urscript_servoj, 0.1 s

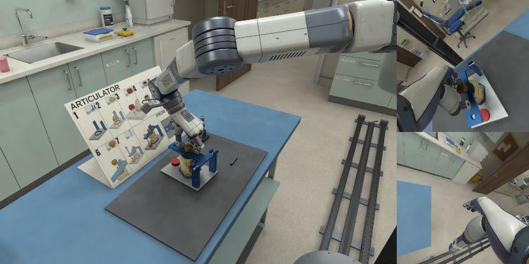R joints 106 15 -74 86 -111 99 -113, 583 1 538, 0 0 -100, 100 0 0, 96, tips 15 -12 123, 21 106 124, 4 106 125, -13 107 122, -28 104 102. L joints 74 72 -110 67 -64 90 21, 351 550 102, 0 0 -100, 83 55 0, 12, tips 17 -28 107, 17 -65 108, 6 -45 63, -10 -43 56, -22 -42 51. Torso joints 876. Base. Camera -317 792 630, 78 -32 -54, -38 -92 0
servoj([1.8509, 0.2694, -1.2858, 1.5094, -1.9374, 1.7209, -1.9804]) # right
rq_move(0) # right
set_thumb([0.015, -0.012, 0.123]) # right
set_index([0.021, 0.106, 0.124]) # right
set_middle([0.004, 0.106, 0.125]) # right
set_ring([-0.013, 0.107, 0.122]) # right
set_little([-0.028, 0.104, 0.102]) # right
servoj([1.2833, 1.2598, -1.9164, 1.1722, -1.1231, 1.5625, 0.3746]) # left
rq_move(223) # left
set_thumb([0.017, -0.028, 0.107]) # left
set_index([0.017, -0.065, 0.108]) # left
set_middle([0.006, -0.045, 0.063]) # left
set_ring([-0.010, -0.043, 0.056]) # left
set_little([-0.022, -0.042, 0.051]) # left
set_torso([0.876])
set_base([0.000, 0.000, 0.0000])

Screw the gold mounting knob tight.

servoj([1.2361, 1.2995, -1.8793, 1.1305, -0.9620, 1.4953, 0.5585]) # left
rq_move(209) # left
set_thumb([0.017, -0.023, 0.107]) # left
set_index([0.017, -0.069, 0.108]) # left
set_ring([-0.010, -0.043, 0.055]) # left
set_base([0.000, 0.000, 0.0001])
